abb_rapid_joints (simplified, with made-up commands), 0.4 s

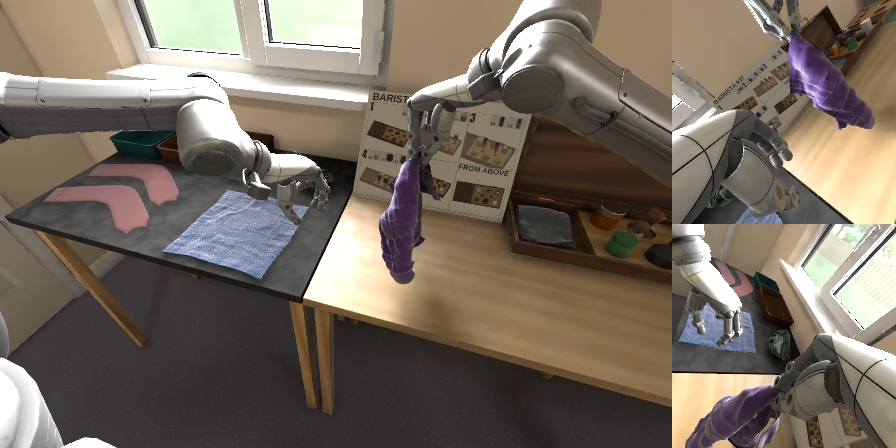R joints 79 40 -47 112 74 -78 31, 623 24 292, 4 4 -100, 60 80 6, 0, tips 17 43 135, 26 55 136, 8 51 136, -11 47 60. L joints 80 85 -75 121 -105 42 -144, 555 214 177, 13 -8 -99, -87 48 -15, 34, tips 14 -26 134, 25 -76 135, 7 -76 135, -11 -43 71. Torso joints 643. Base. Head 17 41. Camera 136 26 549, 71 22 -66, 29 -96 0
T_ROB_R: MoveAbsJ [79.1,40.2,-46.9,111.7,73.8,-78.4,31.3], v10, fine, tool0;
T_ROB_R: g_MoveTo 0.0;
T_ROB_R: Set_thumb [17.2,43.2,135.3];
T_ROB_R: Set_index [26.4,54.8,135.9];
T_ROB_R: Set_middle [8.2,50.5,135.6];
T_ROB_R: Set_ring [-10.6,46.7,60.4];
T_ROB_L: MoveAbsJ [79.6,85.0,-74.9,120.9,-105.1,42.5,-144.1], v10, fine, tool0;
T_ROB_L: g_MoveTo 34.1;
T_ROB_L: Set_thumb [14.5,-25.8,134.2];
T_ROB_L: Set_index [25.4,-76.2,135.1];
T_ROB_L: Set_middle [6.9,-75.9,135.2];
T_ROB_L: Set_ring [-10.7,-43.3,70.9];
Set_torso [642.7];
Set_base [0.0,0.0,0.0];
Set_head [17.1,41.3];

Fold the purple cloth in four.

T_ROB_R: MoveAbsJ [80.9,42.4,-45.7,115.1,72.0,-81.9,40.7], v100, fine, tool0;
T_ROB_R: Set_thumb [20.0,70.2,123.5];
T_ROB_R: Set_index [21.8,40.9,130.0];
T_ROB_R: Set_middle [4.9,40.3,128.3];
T_ROB_R: Set_ring [-10.6,46.8,60.4];
T_ROB_L: Set_thumb [14.8,-25.6,134.2];
T_ROB_L: Set_index [25.3,-75.5,135.1];
T_ROB_L: Set_middle [6.9,-76.0,135.2];
T_ROB_L: Set_ring [-10.7,-43.3,71.0];
Set_base [0.0,-0.1,0.0];
